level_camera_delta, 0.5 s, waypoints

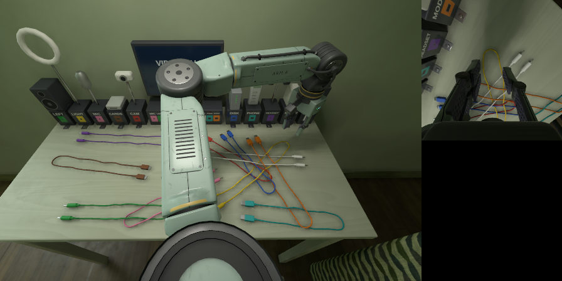R 297 458 452, 5 100 5, 55 1 -83, 38. Base. Head 0 50. Camera 573, 0 76 65, 100 0 0

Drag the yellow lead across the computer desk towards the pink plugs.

R476539517494490506500 B500500500
